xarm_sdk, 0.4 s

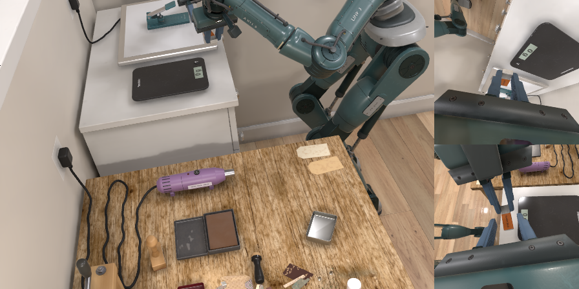R 518 159 1004, -14 64 -76, 98 22 1, 44. L 508 201 985, 12 -49 -86, 98 22 1, 21. Camera 558 1373 1628, -1 -75 -66, -98 12 -12
right.set_servo_cartesian([518.0, 158.8, 1003.8, 179.5, -41.0, 103.1])
right.set_gripper_position(340)
left.set_servo_cartesian([507.5, 200.8, 985.2, 179.4, 30.1, 102.4])
left.set_gripper_position(161)

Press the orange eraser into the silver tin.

right.set_servo_cartesian([515.7, 164.7, 986.8, 179.5, -41.0, 103.2])
right.set_gripper_position(275)
left.set_gripper_position(0)
